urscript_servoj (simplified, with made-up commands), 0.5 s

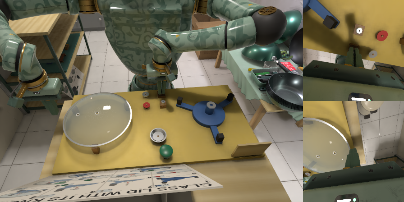R joints 114 54 -104 103 -116 100 -170, 515 -284 106, 1 0 -100, 13 -99 0, 0. L joints 110 23 -109 131 110 -88 141, 345 70 48, 1 1 -100, 14 -99 0, 4. Torso joints 235. Base. Camera 885 71 573, -67 -5 -74, -6 100 -2
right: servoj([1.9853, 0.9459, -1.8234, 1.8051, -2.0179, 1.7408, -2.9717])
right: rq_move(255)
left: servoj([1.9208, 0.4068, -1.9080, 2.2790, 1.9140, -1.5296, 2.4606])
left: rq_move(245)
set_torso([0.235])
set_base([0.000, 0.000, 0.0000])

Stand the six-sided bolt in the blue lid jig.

right: servoj([1.9832, 0.9436, -1.8239, 1.8037, -2.0183, 1.7396, -2.9701])
right: rq_move(254)
left: servoj([2.0180, 0.5003, -1.8430, 2.3093, 2.0717, -1.5814, 2.3913])
left: rq_move(255)
set_base([0.000, 0.000, 0.0002])
